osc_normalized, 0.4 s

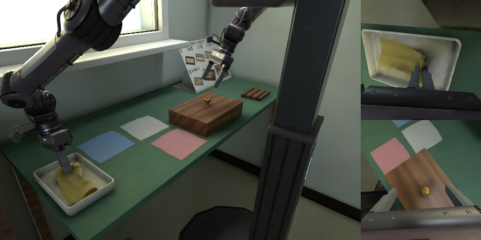R 274 -181 184, 27 38 -88, 82 -57 0, 110. L 421 412 30, -31 1 -95, 95 -7 -31, 7. Base. Camera -196 668 482, 53 -72 -45, -81 -59 0

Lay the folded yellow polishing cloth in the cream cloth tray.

[0.001, -0.002, -0.001, 0.000, 0.000, 0.000, -1.00, 0.038, -0.005, -0.009, 0.009, 0.009, 0.001, 0.88, 0.000, 0.000, 0.000]
